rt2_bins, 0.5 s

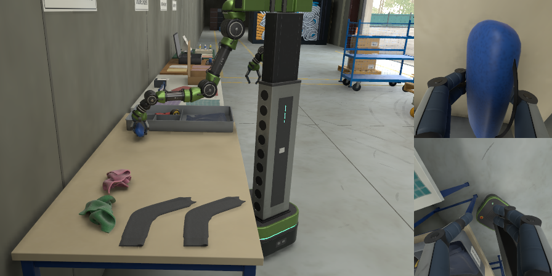R 407 -269 1047, 0 0 -100, -77 -64 0, 36, tips 0 -27 146, 12 26 147, -12 26 147. L 277 746 846, 0 0 -100, 50 87 0, 14, tips 0 15 141, 12 -17 143, -12 -17 143. Base. Camera -1671 1680 1556, 76 -56 -32, -59 -81 2

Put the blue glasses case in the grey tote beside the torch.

0 128 128 128 128 128 128 181 128 128 128 128 128 128 128 128 128 128 127 137 128 128 128 255 128 121 127 128 135 127 128 134 127 128 128 128
